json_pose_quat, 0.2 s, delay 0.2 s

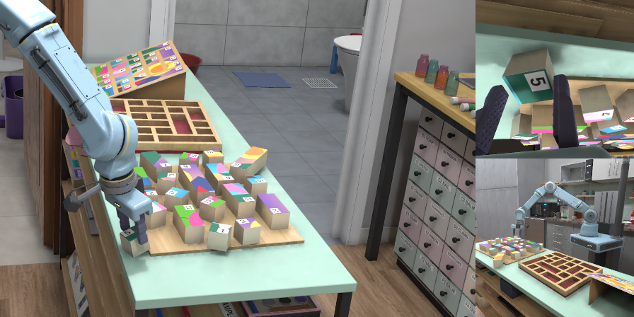R 572 -321 49, 18 15 -97, -62 79 1, 49. Base. Camera 678 -1659 763, 6 92 -39, 99 -3 10
{"arm": {"position": [0.572, -0.321, 0.049], "rotation": [0.108, -0.324, 0.939, 0.041], "gripper": 0.049}, "base": [0.000, 0.000, 0.000]}

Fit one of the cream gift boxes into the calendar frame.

{"arm": {"position": [0.575, -0.322, 0.041], "rotation": [0.108, -0.324, 0.939, 0.040], "gripper": 0.034}}
